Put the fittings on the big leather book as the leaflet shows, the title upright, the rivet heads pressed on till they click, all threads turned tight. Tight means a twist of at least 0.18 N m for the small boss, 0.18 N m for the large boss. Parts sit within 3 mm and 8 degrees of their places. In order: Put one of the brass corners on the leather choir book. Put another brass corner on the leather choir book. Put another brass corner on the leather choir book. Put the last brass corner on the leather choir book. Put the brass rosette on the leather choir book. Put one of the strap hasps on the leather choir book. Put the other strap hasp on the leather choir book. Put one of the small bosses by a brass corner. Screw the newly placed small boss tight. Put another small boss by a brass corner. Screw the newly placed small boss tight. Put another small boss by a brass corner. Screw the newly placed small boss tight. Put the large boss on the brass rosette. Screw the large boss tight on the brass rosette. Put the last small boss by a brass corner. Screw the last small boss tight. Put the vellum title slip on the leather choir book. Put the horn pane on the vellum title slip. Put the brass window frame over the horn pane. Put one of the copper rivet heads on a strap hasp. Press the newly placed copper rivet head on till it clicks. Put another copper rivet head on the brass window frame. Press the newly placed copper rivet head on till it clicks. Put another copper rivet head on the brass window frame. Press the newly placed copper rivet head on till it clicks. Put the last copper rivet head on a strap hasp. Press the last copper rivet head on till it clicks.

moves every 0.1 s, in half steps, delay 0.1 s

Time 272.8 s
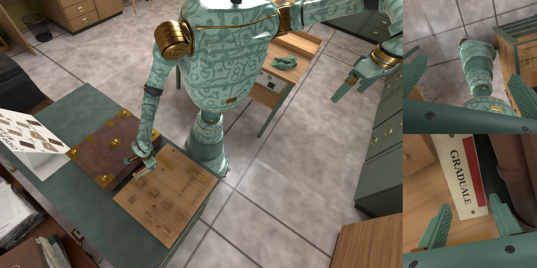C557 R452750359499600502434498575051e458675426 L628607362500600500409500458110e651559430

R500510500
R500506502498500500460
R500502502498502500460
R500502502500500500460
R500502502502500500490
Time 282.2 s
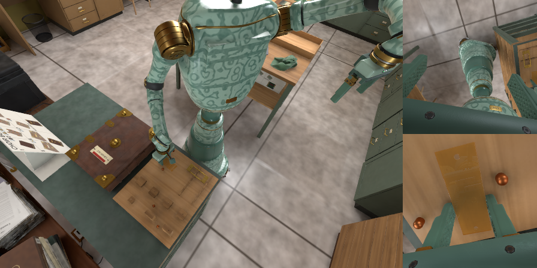C557 R472751368500600501436501423043e458673433 L628607362500600500409500458110e651559430

R492420501
R482404502500498500500e490492515
R456406499e479488510
R432420498502498500500e462482502
R410442496502496500500e448474498
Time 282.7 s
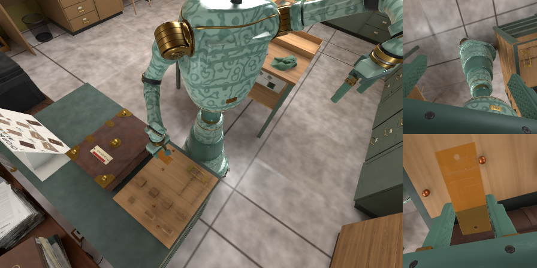C557 R468731367500600500437500422043e455671437 L628607362500600500409500458110e651560430

R396462494e444470498
R388480495e448470496
R388492495500498500500e456474495
R390498495e465478492
R388502495500498502500e467480488
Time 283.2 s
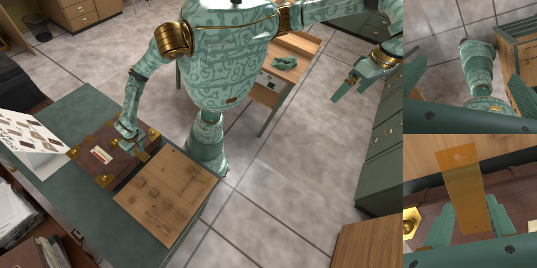C557 R438722366500600502439502421043e441664437 L628607362500600500409500458110e651560430

R388504495500498502500e470482482
R388504495500498502500e471486476
R390506495500498502500e473488471
R396510494500498502500
R416514496500498502500
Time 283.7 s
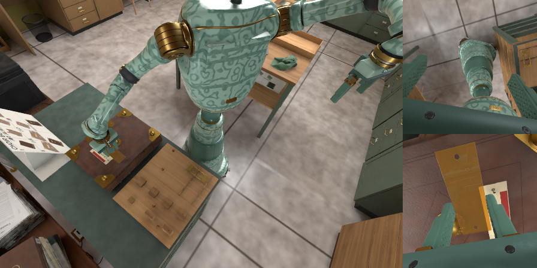C557 R408724364501600502440502420043e433659431 L628607362500600500409500458110e651560430

R440516497
R470512499
R490504501
hold
hold
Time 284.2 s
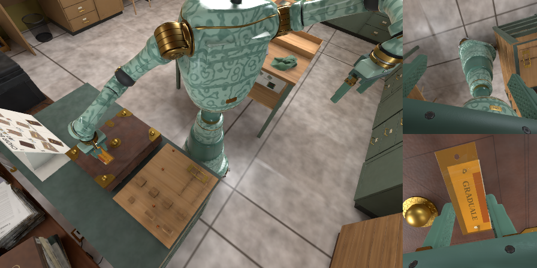C557 R397726364500600502441502419043e430658425 L628607362500600500409500458110e651560430

R487500509
R474502515
R476510513
R487516509
R496516504
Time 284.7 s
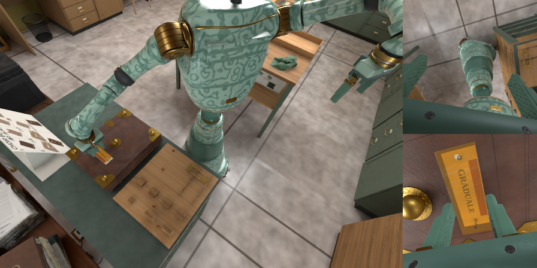C557 R393728366500600502441502419043e429657425 L627607362500600500409500458110e651560430

R500514502
R500512500
R500510500
hold
hold
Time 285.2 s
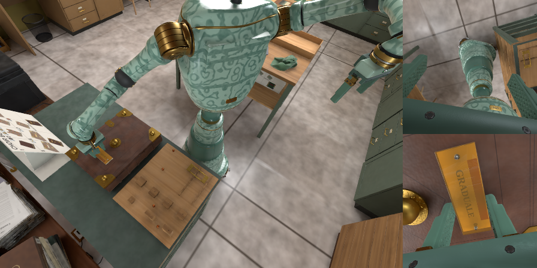C557 R392731366500600502441502419043e430658424 L628607362500600500409500458110e651560430

hold
R500506500
R500510500500500502510
R500508500500500502509
hold
hold
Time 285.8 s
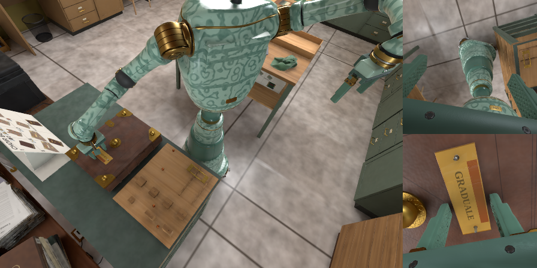C557 R392733366499600502441501419052e430659423 L628607362500600500409500458110e651560430

R502494500
R512472499
R528450499e501494526
R559442495502500502500e506496533
R590444490502500502508e508498533
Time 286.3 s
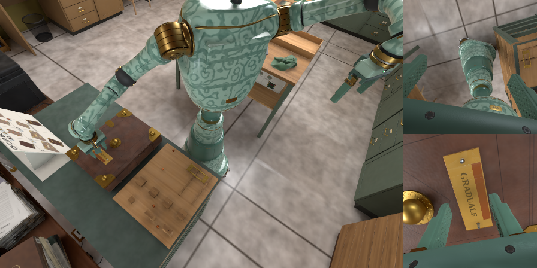C557 R395727366499600502441501419052e430658427 L627607362500600500409500458110e651560430

R608454490502500502500e509500527
R616464489504500500500e508502515
R618474488504500500500e508506503
R620484488504500502500e507510493
R622494488e510516483
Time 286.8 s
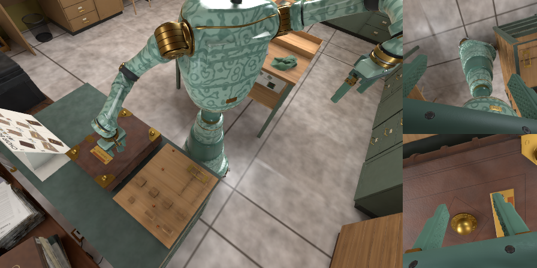C557 R423716363495600504441500419060e433658432 L628607362500600500409500458110e651559430

R622500488504500500500e515522474
R620508488504500500500e522528464
R620516488502500502500e531534459
R618526488502500502500e541540458
R616532487504500502500e555544458
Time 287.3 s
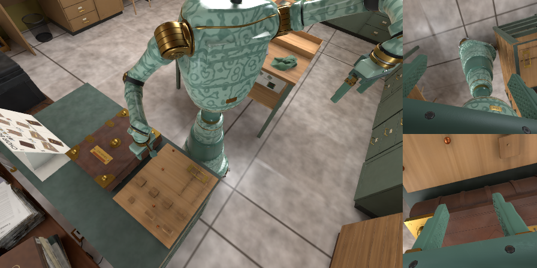C557 R452717360493600506441501419060e438665425 L628607362500600500409500458110e651559430

R614540489e565544461
R612544489502500500500e570540466
R608550490502500502500
R606552490
R604556490502500500500
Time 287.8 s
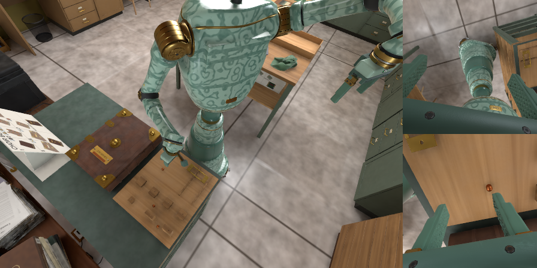C557 R483727357490599509441501419060e456676415 L628607362500600500409500458110e651559430

R600556489502500500500
R584548492500500502500
R561534495
R532518498
R510506501500500498500
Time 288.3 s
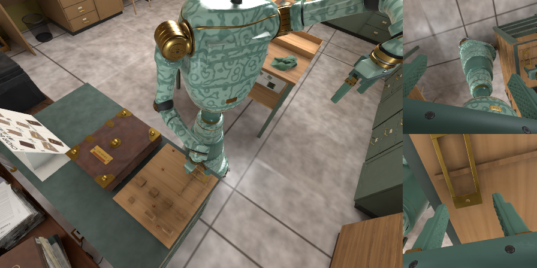C557 R509742355487599510441501419060e472680406 L628607362500600500409500458110e651559430

hold
hold
R505516493
R511532489498500500500
R507530493
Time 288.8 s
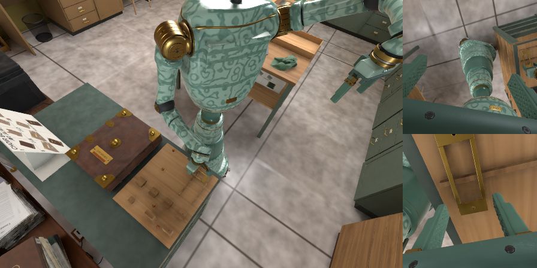C557 R511745355488599510441501419060e474680404 L628607362500600500409500458110e651560430

R502522498498498498460
R498512502498500498460
R498502502500500500460
R498500502500500500490
R500500500500500500490
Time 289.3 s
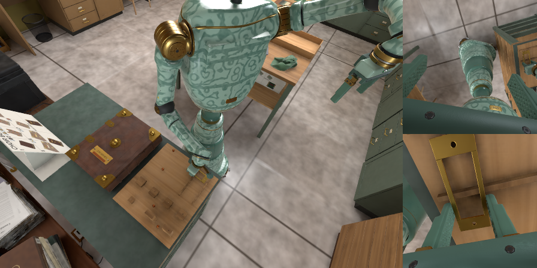C557 R512750354488599509441501419043e474680403 L628607362500600500409500458110e651560430

R500500500500500500490
hold
hold
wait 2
R492472501
R475446503
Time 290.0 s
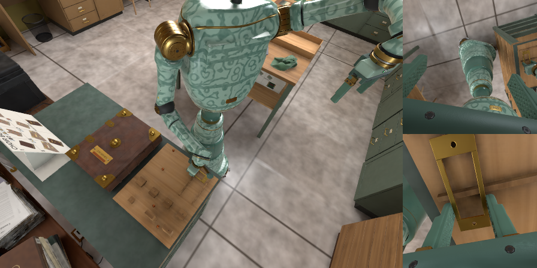C557 R512750354488599509441501419043e474680403 L628607362500600500409500458110e651560430

R441442507498500498500
R408450511
R388460515498500498500
R382470514498500498500
R380476514498500498500
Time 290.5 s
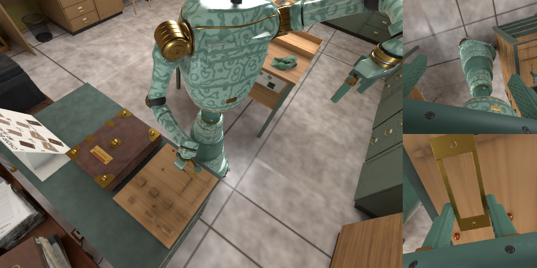C557 R494737356490599508441501419043e460677411 L628607362500600500409500458110e651560430

R380480514498500498500
R381482516498500498500e423450539
R381482516498500498500e433450541
R382480514498500498500e439448539
R380480514498500498500e447448536
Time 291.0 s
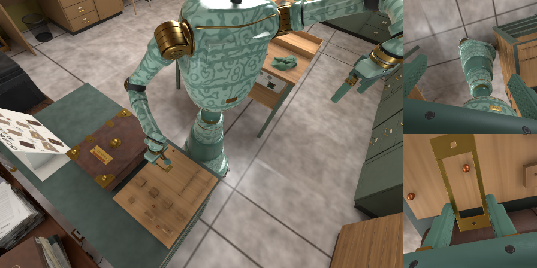C557 R462731360493600506441501419043e437665421 L628607362500600500409500458110e651559430

R380482514498500498500e458450535
R382482514498500498500e466456532
R382480514496500500500e472462529
R379482516496500500500e477466524
R379484516498500498500e480470514
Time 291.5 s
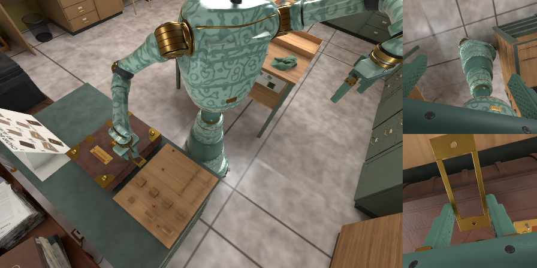C557 R430726363496600504441501419043e426652430 L628607362500600500409500458110e651560430

R381486516498500498500e483476504
R382492514498500498500e486482496
R386500515498500500500e488490484
R412516512498500500500
R443526507
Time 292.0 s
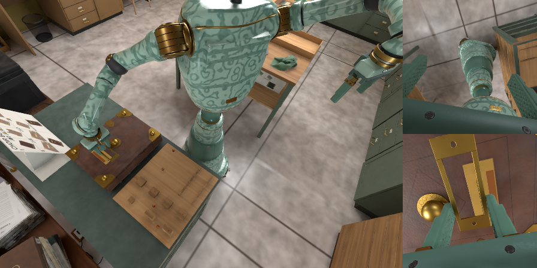C557 R398723367500600502441501419043e422646430 L628607362500600500409500458110e651559430

R471520503
R492508503
hold
hold
R502500500
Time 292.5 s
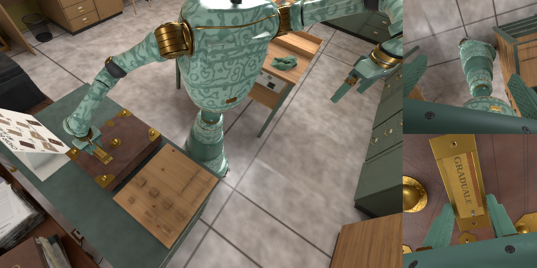C557 R389727368499600502441501419043e422648427 L628607362500600500409500458110e651559430

hold
R502500498
hold
hold
hold
R500508500
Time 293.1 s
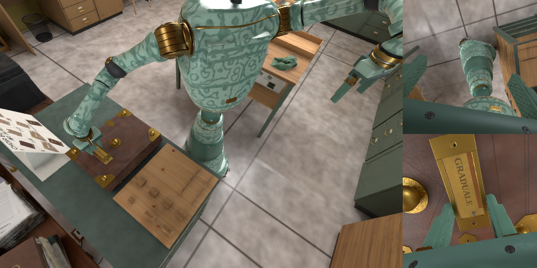C557 R390727368499600502441501419043e422648427 L628607362500600500409500458110e651559430

R500516502
R500516502
R500512500
R500510500
R500510502
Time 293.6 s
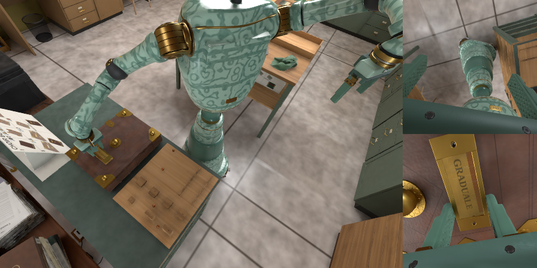C557 R390731368499600502441501419043e423649426 L627607362500600500409500458110e651559430

hold
hold
hold
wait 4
R500502500
R500506500502500502510
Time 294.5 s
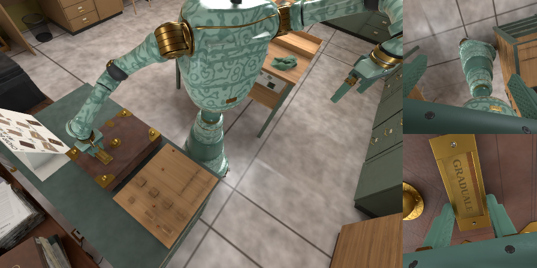C557 R390732368499600502441501419043e423650425 L628607362500600500409500458110e651559430

R500504500502500502509
hold
hold
R500496500
R508474501
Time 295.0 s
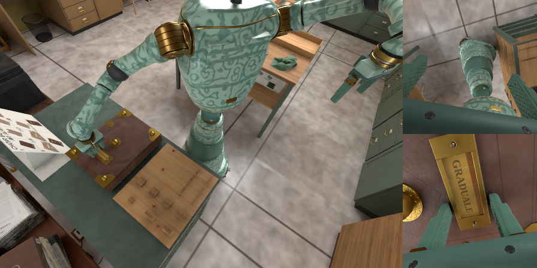C557 R390733368498600502441501419052e423650425 L627607362500600500409500458110e651559430

R522452499
R555452492
R590464488500500498477
R608484486e512508521
R614500485e517520510
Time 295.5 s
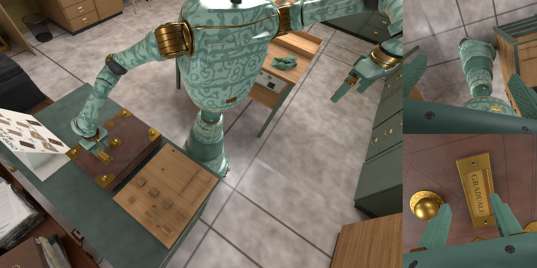C557 R401724367498600502441501419052e422646431 L627607362500600500409500458110e651559430

R617512483
R615518483498500498500
R615522483
R612522485e530538483
R612524485e535544478
